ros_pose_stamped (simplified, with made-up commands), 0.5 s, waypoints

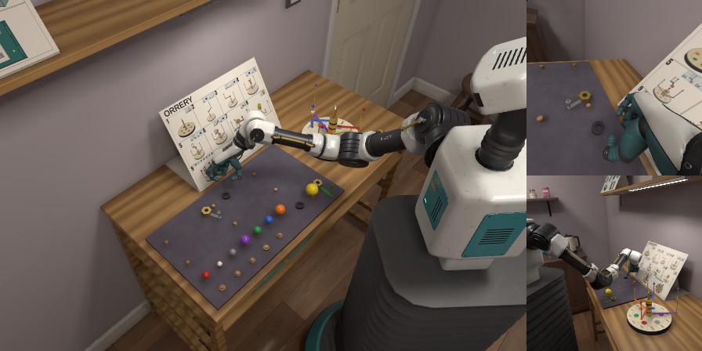R 555 -375 849, 0 37 -93, 100 -1 0, 22, tips 16 21 106, 17 73 107, 6 44 74, -10 40 66, -21 39 60. Base. Camera 468 540 1902, -3 -67 -75, -100 4 0
pose: {position: {x: 0.5553, y: -0.3748, z: 0.8490}, orientation: {x: -0.696, y: -0.692, z: -0.135, w: 0.134}}
gripper: {position: 0.0222}
thumb: {thumb_x: 0.0162, thumb_y: 0.0210, thumb_z: 0.1062}
index: {index_x: 0.0166, index_y: 0.0728, index_z: 0.1074}
middle: {middle_x: 0.0065, middle_y: 0.0436, middle_z: 0.0741}
ring: {ring_x: -0.0098, ring_y: 0.0400, ring_z: 0.0660}
little: {little_x: -0.0210, little_y: 0.0393, little_z: 0.0596}
base: {forward: 0.0000, left: 0.0000, turn_left: 0.000}

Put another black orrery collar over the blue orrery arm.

pose: {position: {x: 0.5553, y: -0.3444, z: 0.8078}, orientation: {x: -0.696, y: -0.692, z: -0.135, w: 0.134}}
gripper: {position: 0.0223}
thumb: {thumb_x: 0.0161, thumb_y: 0.0208, thumb_z: 0.1061}
index: {index_x: 0.0166, index_y: 0.0733, index_z: 0.1070}
middle: {middle_x: 0.0065, middle_y: 0.0436, middle_z: 0.0742}
ring: {ring_x: -0.0103, ring_y: 0.0404, ring_z: 0.0660}
little: {little_x: -0.0208, little_y: 0.0394, little_z: 0.0597}
